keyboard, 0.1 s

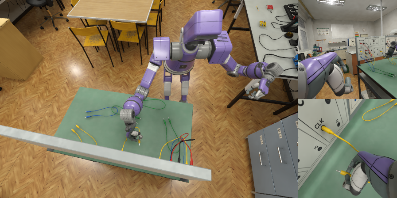R -96 919 213, 68 62 -38, -70 70 -11, 0, tips 18 35 106, 19 55 108, 6 45 62, -10 43 56. L 585 786 450, -62 75 -22, 19 42 89, 10, tips 18 -29 106, 17 -65 108, 6 -43 74, -10 -40 66. Base. Camera 1018, -4 87 49, 100 4 0

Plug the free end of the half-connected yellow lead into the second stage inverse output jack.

R> a5 r4 s9 i2 e6 l2 x1 thumb 1 2 -2 index 1 -2 -2 L> x1
